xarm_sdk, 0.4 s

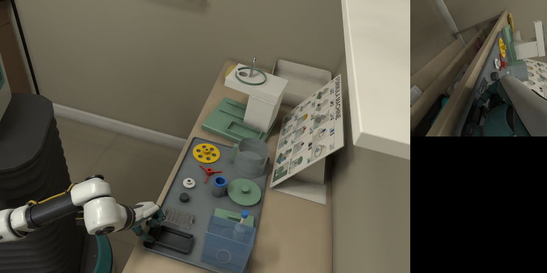R 458 -226 783, 46 -20 -86, 40 92 0, 16, tips 15 26 124, 15 70 125, 6 43 75, -10 40 66, -21 39 59. Base. Camera 446 -747 1633, 17 72 -67, 99 -13 11
arm.set_servo_cartesian([458.3, -225.9, 782.9, -179.8, 30.2, 156.8])
arm.set_gripper_position(141)
arm.move_thumb(15.2, 25.6, 124.1)
arm.move_index(15.1, 69.9, 125.0)
arm.move_middle(6.3, 43.1, 74.5)
arm.move_ring(-9.9, 39.9, 65.8)
arm.move_little(-21.5, 38.9, 59.1)
base.move(0.0, 0.0, 0.0)

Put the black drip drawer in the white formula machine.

arm.set_servo_cartesian([458.4, -225.8, 783.0, -179.9, 30.2, 156.8])
arm.set_gripper_position(0)
arm.move_thumb(15.6, 35.1, 122.4)
arm.move_index(16.5, 60.2, 123.3)
arm.move_middle(6.3, 43.1, 72.5)
arm.move_ring(-9.9, 39.9, 64.1)
arm.move_little(-20.9, 38.9, 58.1)
base.move(0.1, -0.1, 0.0)
